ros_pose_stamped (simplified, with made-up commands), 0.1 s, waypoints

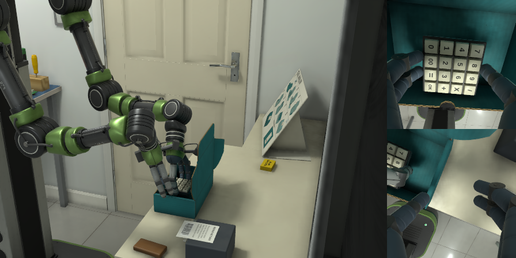R 593 -147 902, 30 8 -95, 49 -87 8, 60, tips 0 -39 145, 12 37 146, -12 38 147. L 593 -9 835, 15 0 -99, 3 -100 0, 76, tips 0 48 145, 12 -45 147, -12 -45 146. Base. Camera 1027 -1195 1563, -29 88 -39, 95 32 1
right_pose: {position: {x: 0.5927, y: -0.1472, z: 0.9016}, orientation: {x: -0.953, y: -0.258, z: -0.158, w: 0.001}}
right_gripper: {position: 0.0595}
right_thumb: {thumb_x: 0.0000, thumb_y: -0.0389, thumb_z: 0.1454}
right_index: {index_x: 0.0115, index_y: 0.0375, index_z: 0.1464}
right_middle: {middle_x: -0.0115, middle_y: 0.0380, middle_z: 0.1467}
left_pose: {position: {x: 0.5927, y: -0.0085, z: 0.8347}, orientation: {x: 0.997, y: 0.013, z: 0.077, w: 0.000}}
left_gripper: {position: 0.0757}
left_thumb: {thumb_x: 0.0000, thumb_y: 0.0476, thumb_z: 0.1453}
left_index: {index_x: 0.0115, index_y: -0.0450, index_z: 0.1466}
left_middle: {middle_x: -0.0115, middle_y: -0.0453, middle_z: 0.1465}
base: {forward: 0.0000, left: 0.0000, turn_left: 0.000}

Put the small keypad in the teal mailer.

right_pose: {position: {x: 0.5925, y: -0.1467, z: 0.9018}, orientation: {x: -0.952, y: -0.260, z: -0.159, w: -0.002}}
right_gripper: {position: 0.0600}
right_thumb: {thumb_x: 0.0000, thumb_y: -0.0392, thumb_z: 0.1454}
right_index: {index_x: 0.0115, index_y: 0.0378, index_z: 0.1464}
right_middle: {middle_x: -0.0115, middle_y: 0.0378, middle_z: 0.1468}
left_pose: {position: {x: 0.5955, y: -0.0077, z: 0.8007}, orientation: {x: 0.997, y: 0.022, z: 0.078, w: 0.000}}
left_gripper: {position: 0.0618}
left_thumb: {thumb_x: 0.0000, thumb_y: 0.0356, thumb_z: 0.1447}
left_index: {index_x: 0.0115, index_y: -0.0359, index_z: 0.1464}
left_middle: {middle_x: -0.0115, middle_y: -0.0335, middle_z: 0.1462}
